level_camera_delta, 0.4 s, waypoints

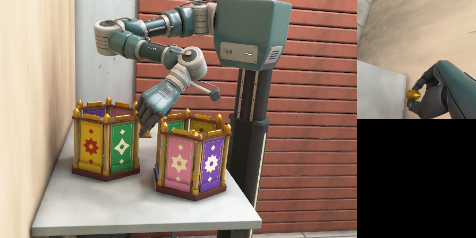R -68 300 900, -47 86 16, -34 -1 -94, 7, tips 15 31 124, 16 60 126, 7 45 63, -10 42 57, -22 42 52. Base. Camera 514, 2 28 96, 100 -7 0

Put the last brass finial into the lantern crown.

R577465517500466500493t501505499i501494498m500500501r500500500l500500500 B500500500
